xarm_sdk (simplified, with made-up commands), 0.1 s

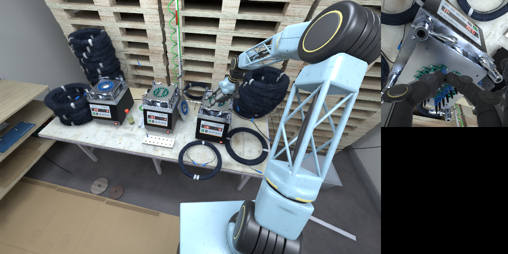R 794 -34 337, 16 16 -97, -25 96 12, 0, tips 0 -11 175, 30 98 176, 0 11 177, -30 101 174. Base. Head -2 50. Camera 17 201 989, 65 -2 -76, -4 -100 0
arm.set_servo_cartesian([794.1, -34.5, 336.7, 173.2, 11.5, -166.6])
arm.set_gripper_position(0)
arm.move_thumb(0.0, -11.3, 175.4)
arm.move_index(30.3, 97.8, 175.6)
arm.move_middle(0.0, 10.6, 177.4)
arm.move_ring(-30.3, 101.5, 174.3)
base.move(0.0, 0.0, 0.0)
head.move(-2.1, 49.5)

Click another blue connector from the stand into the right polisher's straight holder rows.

arm.set_servo_cartesian([802.0, -30.5, 335.0, 174.8, 4.2, -166.4])
arm.move_thumb(0.0, -0.8, 171.5)
arm.move_index(30.3, 97.7, 175.7)
arm.move_middle(0.0, -5.4, 170.4)
arm.move_ring(-30.3, 107.5, 169.9)
